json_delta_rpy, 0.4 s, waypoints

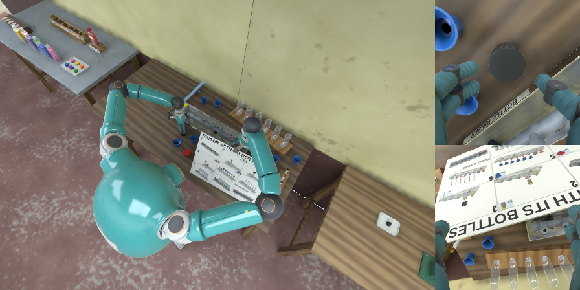R 467 -171 313, 0 0 -100, 0 100 0, 126, tips 0 -75 146, 12 74 147, -12 74 147. L 436 288 76, 0 0 -100, 62 78 1, 62, tips 0 40 146, 12 -39 147, -12 -39 147. Base. Camera 38 -390 1219, 36 33 -88, 71 -70 3

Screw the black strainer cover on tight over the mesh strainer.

{"right": {"position": {"x": 0.0, "y": 0.2, "z": 0.0}}, "left": {"position": {"x": -0.8, "y": 2.2, "z": -22.8}, "rotation": {"roll": -0.6, "pitch": 0.1, "yaw": 0.1}, "thumb": {"thumb_x": 0.0, "thumb_y": 0.3, "thumb_z": 0.0}, "index": {"index_x": 0.0, "index_y": -0.7, "index_z": 0.0}, "middle": {"middle_x": 0.0, "middle_y": -0.4, "middle_z": 0.0}}, "base": {"forward": 0.1, "left": -0.1, "turn_left": 0.0}}
